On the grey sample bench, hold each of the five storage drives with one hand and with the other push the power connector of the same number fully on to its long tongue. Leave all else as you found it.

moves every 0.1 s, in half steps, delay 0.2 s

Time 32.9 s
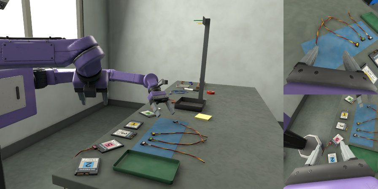C514 R462550425495576565600500508060e382515376 L536589513543565438418500442080e430548562

L534504533497478495500
L518502517
hold
hold
hold
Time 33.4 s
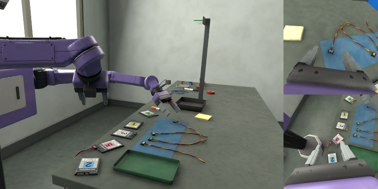C514 R462550425495576565600500508060e382515376 L545590522557562445431500428080e430550561

L499510492498506498468
L500520484498512498500
L501534476497518495500
L504540472497520495500
L505538476
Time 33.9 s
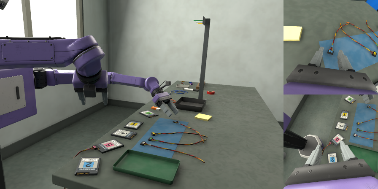C514 R462550425495576565600500508060e382515376 L545593520555560442427500431048e432552559

L504528482
L503514492498502500500
hold
hold
hold
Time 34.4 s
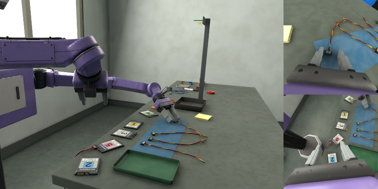C514 R462550425495576565600500508060e382515376 L546598516552559438423500436048e434556552

hold
R500500500500500500490 L500500500500500500460
L500500500500500500460
L500500498500500500469
hold
L498494498
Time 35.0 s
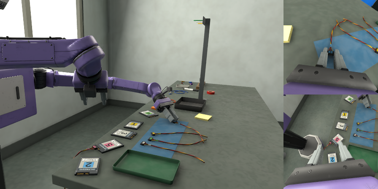C514 R462550425495576565600500508050e382515376 L546598516552558437423500436023e434556552

L497480495500502500500
L486456488500508500500
L471428474500518500500
L453410459500528500500
L441400445500534500500
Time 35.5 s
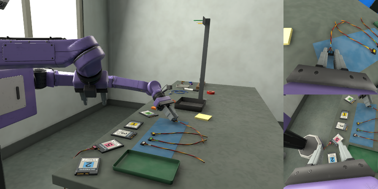C514 R462550425495576565600500508050e382515376 L545594515550559436422500438023e434554553

L432402438500538500500
L426406433500538500500
L421414427500538502500
L416424424500538502500
L410434417500538502500
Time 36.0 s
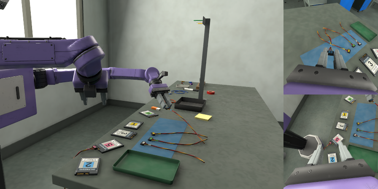C514 R462550425495576565600500508050e382515376 L532574504534559426409501458023e431546559

L407444414500538500500
R501500504500504500500 L403456412500538500500
R507500511498512500500 L401466410500540502500e494478499
R515502522496522499500 L399474409498540502500
R522502533492534501500 L398480407498540502500
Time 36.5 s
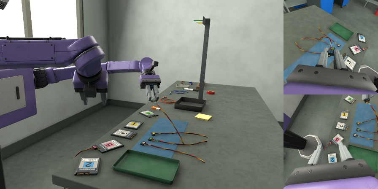C514 R463550426496576565600500505050e382514376 L511561484511559420401500486023e429539562

R527504542492542501500 L398486407500538500500
R530504547490546501500 L398490407500538500500
R530512548492542501500 L400494407500538500500
R528524548492536501500 L400498407500538502500
R522538543496526499500 L409500415500534502500
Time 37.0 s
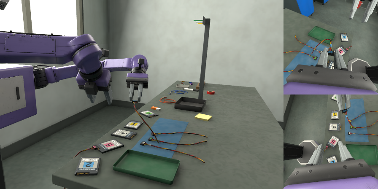C514 R468551434513580559598500478050e380508380 L490558465489559420401500514023e430537559

R515546534 L423500429500528502500
R509540523 L446500450498520500500
R505526511500502500500 L469500474
hold
hold
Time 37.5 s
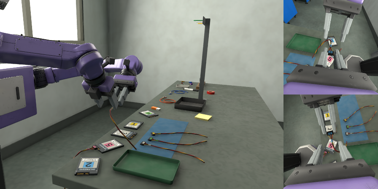C514 R471559441520581556594500467050e381507384 L475558451473559424406500533023e432537554

hold
hold
R503504508500498500500
R505510519500496498500e512512504
R510518534500494498500
R513522538
